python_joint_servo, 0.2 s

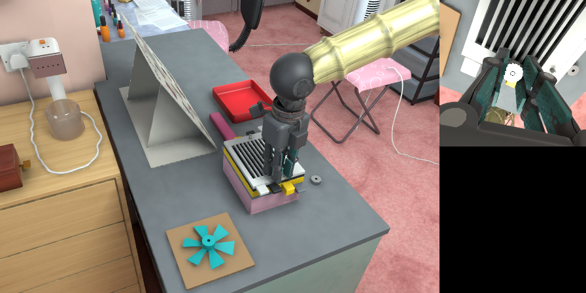R joints 134 36 49 114 -61 -68 -110, 658 -136 120, 0 0 -100, -19 -98 0, 20. Torso joints 505. Base. Camera 331 394 705, 52 -55 -65, -71 -70 2
arm.servo_j([2.334, 0.635, 0.857, 1.991, -1.072, -1.185, -1.917])
arm.gripper.move(0.020)
torso.move(0.505)
base.move(0.000, 0.000, 0.000)

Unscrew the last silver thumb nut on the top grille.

arm.servo_j([2.276, 0.670, 0.927, 1.992, -1.121, -1.233, -2.367])
arm.gripper.move(0.000)
torso.move(0.506)
